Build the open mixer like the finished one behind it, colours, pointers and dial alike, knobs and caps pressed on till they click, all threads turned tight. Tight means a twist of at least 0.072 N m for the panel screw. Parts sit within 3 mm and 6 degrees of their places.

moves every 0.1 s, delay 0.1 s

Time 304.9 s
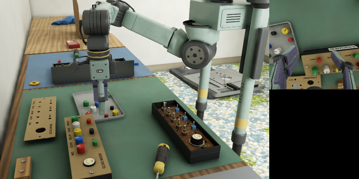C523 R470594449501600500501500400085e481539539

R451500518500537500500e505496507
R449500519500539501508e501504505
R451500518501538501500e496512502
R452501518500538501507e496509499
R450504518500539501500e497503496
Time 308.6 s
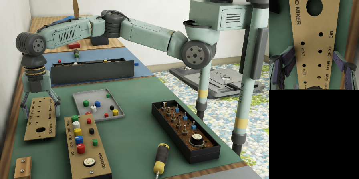C523 R420611468500600500403500476089e478548538

R505468499e504485499
R517474497e507483504
R532481494e509484510
R542491492e510488514
R547496491500499499500e510490514
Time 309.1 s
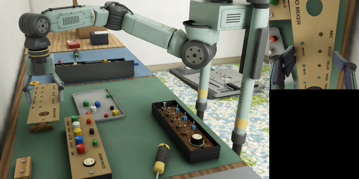C523 R430598466499600500403499476089e482541541

R550500491e506501514
R551500490e503509513
R550501490500499499500e503505510
R549500490500499499500e504498506
R550500490e504494503
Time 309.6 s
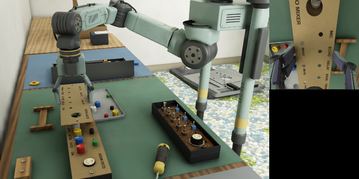C523 R456598461499600500403499474089e484540547

R550500490e503493501
R551500490500499499500e498503499
R550499490e493511496
R550500490e494505493
R549500490500499499500e496496489
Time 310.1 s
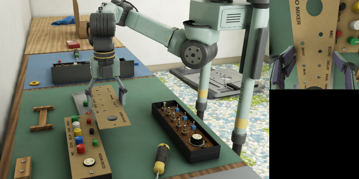C523 R482597456499600500404499473089e484541545

R550500490e497491486
R549500490e492499482
R550499490e487507476
R550500490500499499500e489501472
R550500490e488501466
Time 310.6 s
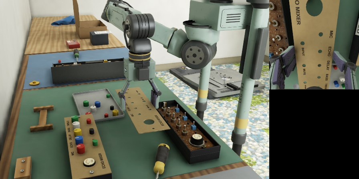C523 R509597451499600500404500473089e480539534

R549499490e488502461
R549500490499499499500e491500457
R546502490e492504453
R532508493e493509464
R516513497
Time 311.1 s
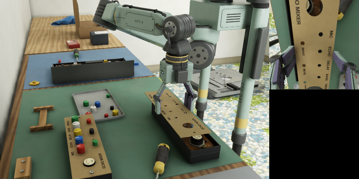C523 R535598446499600500404499471089e475540512

R505510499
hold
hold
R500500500
hold
R500502499
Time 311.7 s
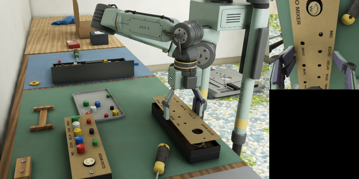C523 R537602445500600499404500471089e474542511

R500503499
R500504499
R500504499
R500504500
R500505500
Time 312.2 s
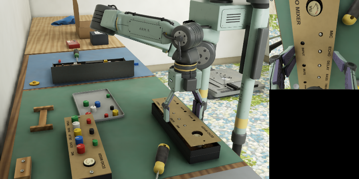C523 R537604445500600500404500471089e474542510

R500505500
R500504500
R500504500
R500504500
hold
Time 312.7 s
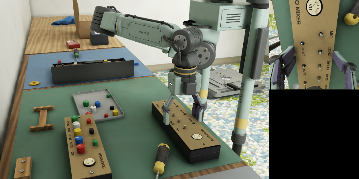C523 R537606445500600500404500471089e474543510

hold
R500500500
hold
hold
hold
R500500500500500500510
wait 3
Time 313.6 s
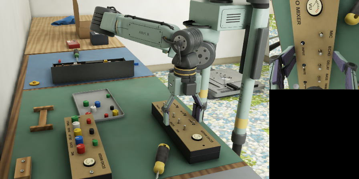C523 R537606445500600500404500471097e474543510

hold
hold
R500496500
R500487500
R498477499500500500497
R491472496
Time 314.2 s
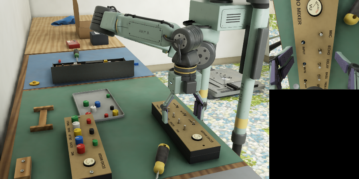C523 R537603445500600499404500471100e474542511

R481475492500499500489
R466486487e500504510
R455496483501499500485e498509510
R450500481e497511508
R450500481500499501485e498509505
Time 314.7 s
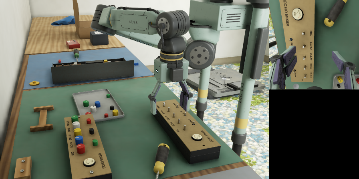C523 R521594439501600500405501470082e473545515

R450500480e498508501
R449501479499500501486e498508498
R450501480500499501500e497508495
R450500480500499501485e498505491
R451500481e498505490
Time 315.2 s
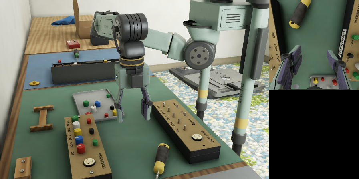C523 R494594428501600500405501468059e472549514

R450501481499499501486e498505488
R451501480e499502485
R450501480500499502485e499502481
R449500479e500501478
R450500480499499501485e500502476
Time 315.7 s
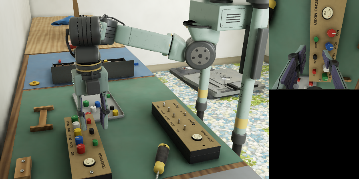C523 R467594418501600501406501467036e472551505

R450500480e501502474
R449502480500499501488e503501470
R449504479e505502464
R450508479499499502495e506504462
R454515481e507507462
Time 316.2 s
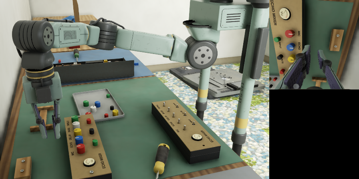C523 R441595407502600501406502465016e473553487

R461520484
R476522489500500502500
R489519495
R497510498
hold
